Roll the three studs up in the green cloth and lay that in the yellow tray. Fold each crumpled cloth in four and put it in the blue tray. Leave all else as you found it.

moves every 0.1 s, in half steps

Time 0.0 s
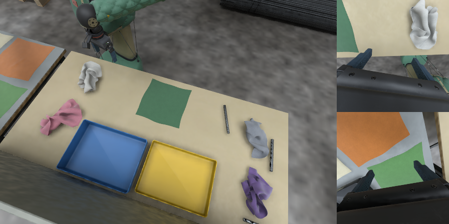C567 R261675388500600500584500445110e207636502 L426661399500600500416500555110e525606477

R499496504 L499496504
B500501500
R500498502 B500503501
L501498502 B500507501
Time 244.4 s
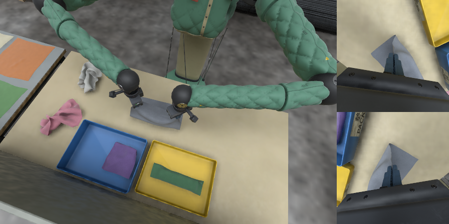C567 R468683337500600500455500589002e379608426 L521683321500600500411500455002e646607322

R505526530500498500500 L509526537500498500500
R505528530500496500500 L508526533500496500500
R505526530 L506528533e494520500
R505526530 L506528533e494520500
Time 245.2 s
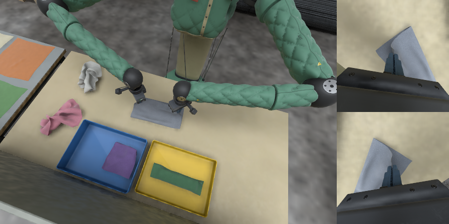C567 R469696350500600500453500588002e377614432 L524696335501600500412501452002e646614323

R506534524 L506534526
R506536524500498500500 L506536524500498502500
R505534522 L507534522
R504524516500498500500 L504524516500498500500
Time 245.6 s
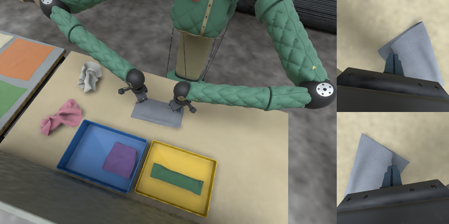C567 R470704354500600500451500587002e376618434 L525704340500600500413500451002e646619324

R502510507 L502510507500498500500
L501502502
hold
hold
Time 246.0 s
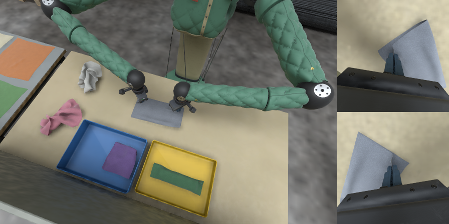C567 R470706355500600500451501587002e376619435 L525706340500600500413500450002e646621324

R501498502 L503502503
R501500502 L503506505
R503502505 L503510505
R503502505 L503512505e490508499
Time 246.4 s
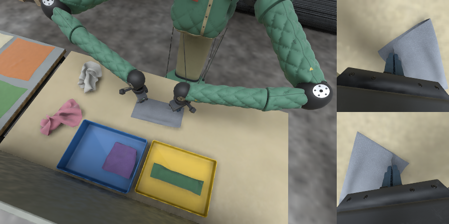C567 R470706356500600500451501587002e376620435 L525708341500600500413500451002e646622324

L503512505e492504498
R501500502 L503508505
hold
R501498502 L503502503
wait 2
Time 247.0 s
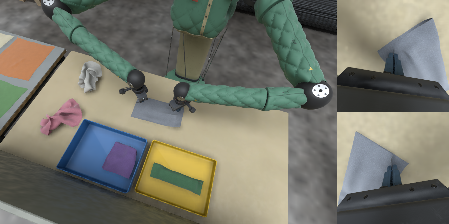C567 R470707356500600500451501587002e376620435 L525709341500600500413500450002e646621324

R501496502500500502510 L505502505500500500510
R501496502500500502523 L509502506500500500514
R501496504 L511502507
R501496504500500500531 L511500505500500500508
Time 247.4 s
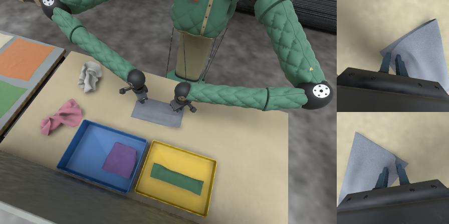C567 R469707356500600499451500587026e376620435 L526709342500600500413500450016e647622324

L511500507
R501496502500500500512 L509500506500500498508
R501496504 L509500504
R501496504500500500513 L509500504500500500508
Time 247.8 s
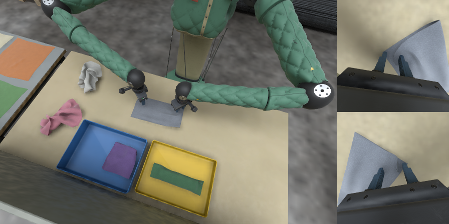C567 R469706357500600499451500587060e376620436 L527709343500600500413500450040e648622325

L511500507
R503496505 L511500507500500500497
hold
hold
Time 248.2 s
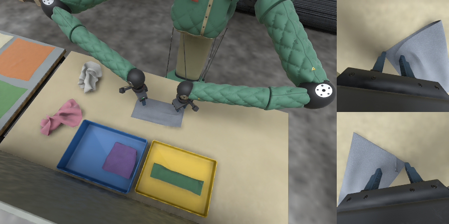C567 R469706357500600499451500587064e376620436 L529709344500600500413500450038e649622325

R502498500
hold
L504500501
hold
L504500501500500498503
hold
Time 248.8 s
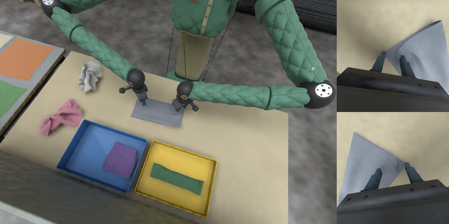C567 R469706357500600500451500587064e376620436 L529709344500600501413500450041e649622325

L502500500
R501498502
R498500508 L502496500
R494502515e499500504 L500492500498500500503
R490504522e496496509 L500486500
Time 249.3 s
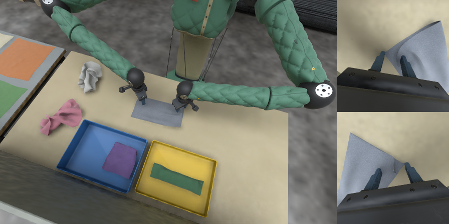C567 R468707359500600500451500587064e375620437 L529708344500600500413500450044e649622325

R488504524 L500484500500500500503
R487502526 L500484500
R487498526 L498486500500500500504
R487498528 L498488500
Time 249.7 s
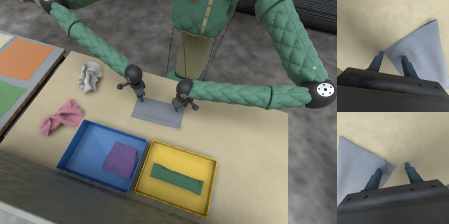C567 R465708364500600499451501587064e373619442 L528705343500600500413500450051e649620325

R487498528 L498488500500500500503
R487498528 L498488500
R487498526 L498488500
R490498522 L499490498
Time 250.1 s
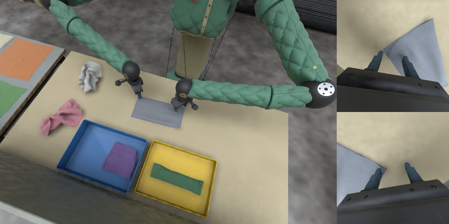C567 R462708370500600499451501587064e370618449 L527703343500600500413500450054e648619324

R494498515
R498498510 L500496500
L502496500500500500503
hold
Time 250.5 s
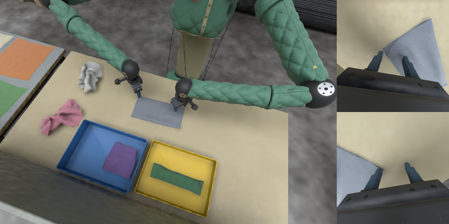C567 R461708371500600499451500587064e370618451 L527703343501600500413501450057e648619324

R502496500
L501498502
hold
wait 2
R502490499 L498504500500500502487
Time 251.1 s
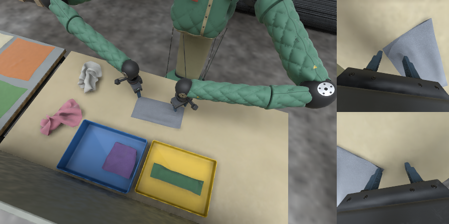C567 R461708371500600500451500587064e370618451 L527703343500600500413500450057e648619324

R503482495 L494510499500500502473
R506478491 L494514499
R507476489 L494516499500500500493
R508474484 L496514499e484508498
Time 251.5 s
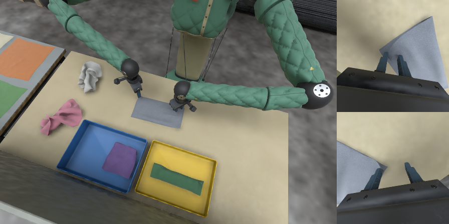C567 R462704369500600499451500587064e370617450 L525707342500600500413500450027e646621324

R512474478 L498512500e488502497
R517476473 L500510500500500500497e488508499
R519480474 L501510502
R513486483
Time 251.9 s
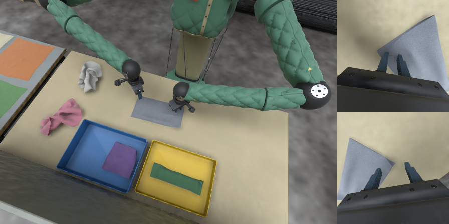C567 R464700364500600500451500587064e372615444 L525709342500600500413501450024e645622324

hold
hold
hold
R514496479500486500500 L503500503500500500507
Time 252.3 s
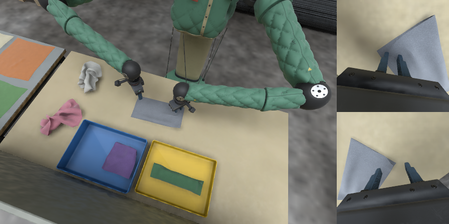C567 R465699363500600500451500587064e372615444 L525709342500600500413500450024e645622324

R525496457500474500500 L505500503500500500512
R532496448500470500500 L508500502
R532496448500470500500e531496436 L510500502500500502506
R530494448500470502500 L509498504
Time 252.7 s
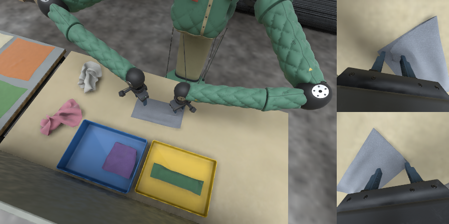C567 R471699351500600500432500573064e377615432 L526709342500600500413500450041e646622324

R529494450500470502503 L507498506500500500505
R531496452500470500500 L507498506
R528494454498472500500 L505498505500500500497
R518496471498482500500 L505498503
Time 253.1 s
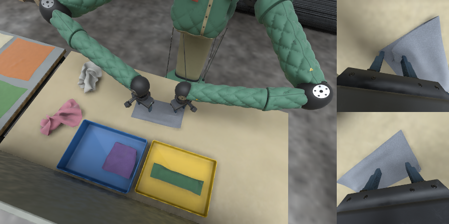C567 R477699341500600500418500557067e383614422 L527709343500600500413500450047e647622324

R506496491
L501498502
R501496502
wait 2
L502498500500500500503
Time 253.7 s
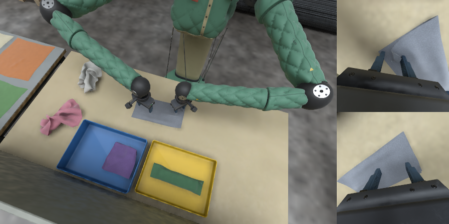C567 R477698340500600499417500556067e383614420 L527709343500600500413500450044e647622325

hold
L500496498
L500494494
L500492494500500500497
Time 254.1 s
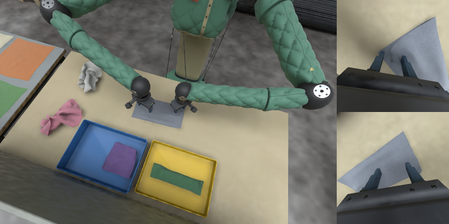C567 R477699340500600499418500557067e383614420 L527709342500600500413500450047e647622325

L503490495
L508490500
L515490508
L521490514
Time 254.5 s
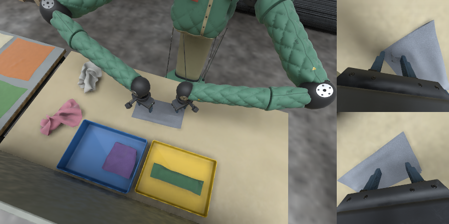C567 R477699340500600499418500557067e383614420 L529707342500600500413500450044e649621325

L527490517
L527494517
L527498517500500500503e517494504
L525502517e516496504
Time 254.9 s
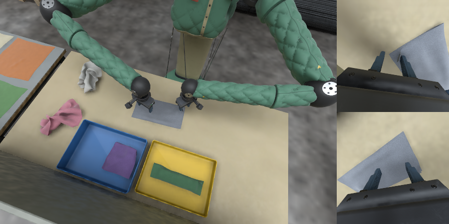C567 R477698340500600499418500557067e383614421 L534706345500600500413500450044e654620326

L524502519e517504506
L524506519
L519504515
L510502509
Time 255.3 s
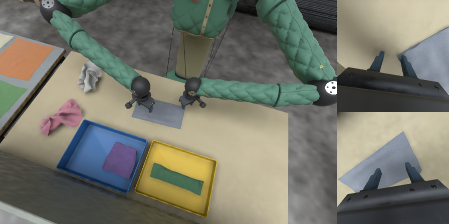C567 R477698340500600499418500557067e383614420 L538708349500600500413500450047e658620328

hold
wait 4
L500496502
hold
L500498502
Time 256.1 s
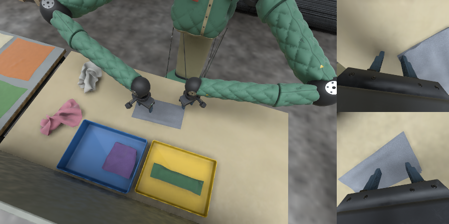C567 R477698340500600499418500557067e383614420 L538708349500600500413500450047e658621328

hold
hold
R511498490500492500500 L498482501500504500500
R522498479500484500500 L494466500500506500500
R525496473500482500500 L491466502500506500500
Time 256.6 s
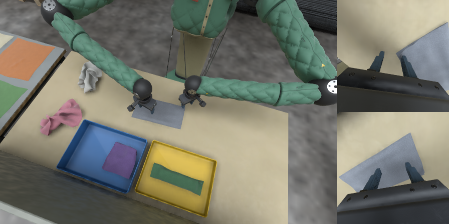C567 R479699338500600500414500552067e385614418 L538704348500600500412500452047e658619327

R525496475500484500500 L487476503500510500504
R522498477500486500500 L479484503500514500500
R519498480500488500500 L472492505500518500504
R519498482500488500500 L463496507500522500500e454496484
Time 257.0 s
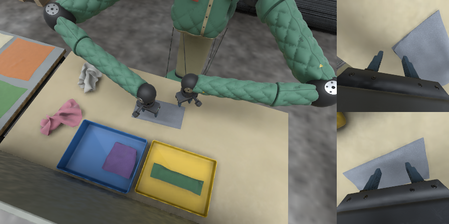C567 R484699332500600500409500542067e389615412 L533701349500600500408500461053e653618326

R517500484498490500500 L454496511500526500503
R517502484498490500500 L447496513498530500500
R516502485500490500500e523504473 L443498514498532500503
R516500485500490500500e523502473 L441496514500534500500
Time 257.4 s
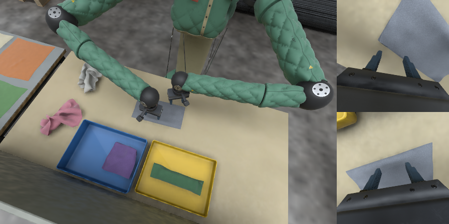C567 R488700328500600500406500534067e393615407 L521701351500600500401500485059e641617322

R516500485500492500500e520504476 L441496514500534500503
R516502487500492500500 L440496516500534500500
R513502489500494500500 L445496515500532500503
R512502493498494500500 L450496512500530502500
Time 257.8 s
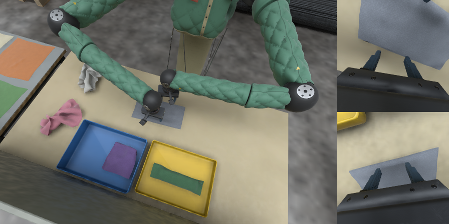C567 R490701325500600500404500529067e396615404 L508701354501600500401501510065e626616320

R512500493498494500500 L456498512500526502500e450498495
R510498494500496502500 L465498510500522500500
R507498496500498502500 L475496508500516500500
R505498497500498500500 L486498507
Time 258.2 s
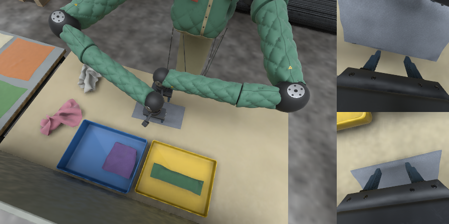C567 R492701323500600500403500526067e398615402 L501701356500600500403500525065e617615319

hold
hold
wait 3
L504498501
hold
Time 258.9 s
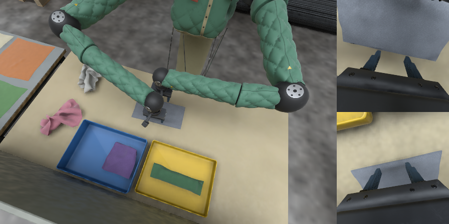C567 R492701323500600500403500525067e398615402 L500701356500600500403500525065e617616319

hold
hold
R503508505 L500508500
R504520507 L499520498
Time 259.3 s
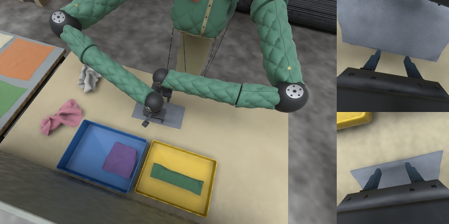C567 R492702324500600500403500525067e398616402 L500703356500600500403500525065e617616319

R504526507500498500500 L499526498
R504526507 L499524498
R505522505 L500520498
R503514503 L502514500
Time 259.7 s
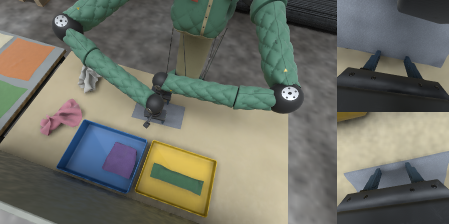C567 R493708325500600500403500525067e398619402 L500708355500600500403500525065e616620320

R501510502500500500497 L503510503
R501506502 L501506502
L501504502
R502502500
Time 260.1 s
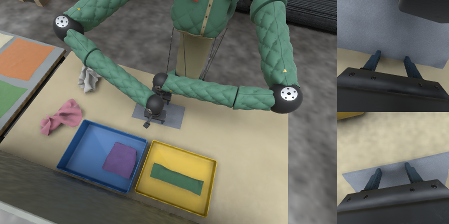C567 R492709325500600500403500525064e398620402 L500709355500600500403500525065e616621320

hold
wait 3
R501502502498500500497 L501502502500500500496
hold
hold
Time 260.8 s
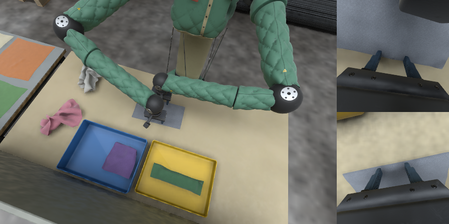C567 R492709325500600500403500525062e398620402 L500709355500600500403500525061e616621320

R504502501500500500500
R504502501500500500494 L502502500500500500494
hold
hold
hold
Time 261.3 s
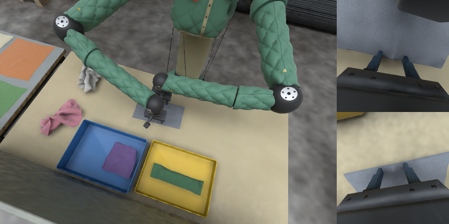C567 R493709325500600500403500525056e399620402 L500709355500600500403500525056e616621320

R501502502500500500495 L502502500500500500495
hold
hold
hold
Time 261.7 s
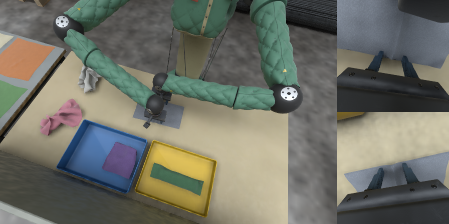C567 R493709325500600500403500525052e399620402 L500709355500600500403500525051e616621320

R501502502500500500495 L501502502500500500495
hold
hold
hold
R502502500500500500494 L504502501500500500495
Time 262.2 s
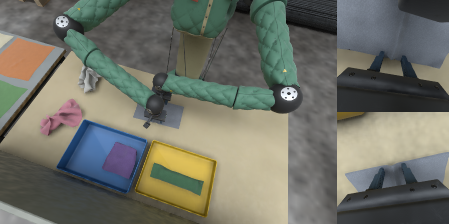C567 R492709325500600500403500525047e398620402 L500709355500600500403500524047e616621320

hold
hold
R501502502 L501502502
R501502502498500501495 L501502502500500500495
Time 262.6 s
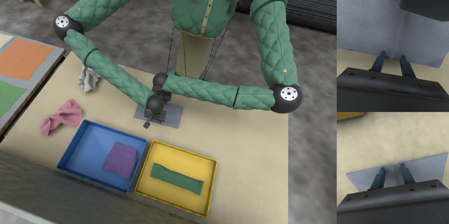C567 R492709325501600500403500525042e398620402 L500709355500600500403500524042e616621320

hold
R501502502500500500500
hold
R501502502500500500495 L502502500500500498495
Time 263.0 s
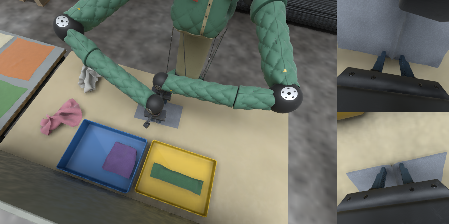C567 R492709325500600500403500525033e398620402 L500709355500600500403500524033e616621320

hold
hold
hold
R504502501500500500495 L502502500500500500495
hold
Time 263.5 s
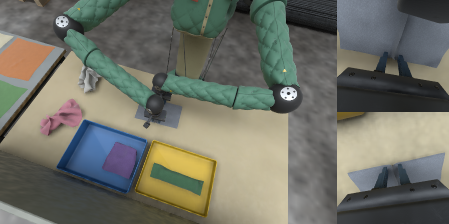C567 R492709325500600500403500525028e398620402 L500709355500600500403500525029e616621320

hold
R501502502 L503502503
R501502502500500500495 L503502503500500500494
hold
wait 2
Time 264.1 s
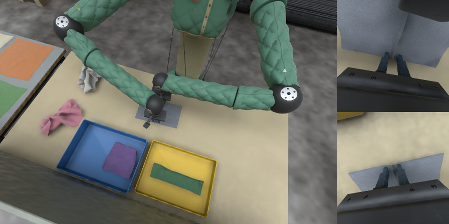C567 R492709325500600500403500525024e398620402 L500709355500600500403500525023e616621320

R503502503500500500494 L502502500500500500495
hold
hold
hold
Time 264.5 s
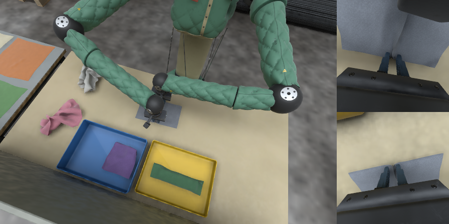C567 R493709325500600500403500525019e398620402 L500709355500600500403500525020e616621320

R502502500500500500494 L502502500500500500494
hold
R501502502
hold
R501502502498500501495 L504502501500500500495
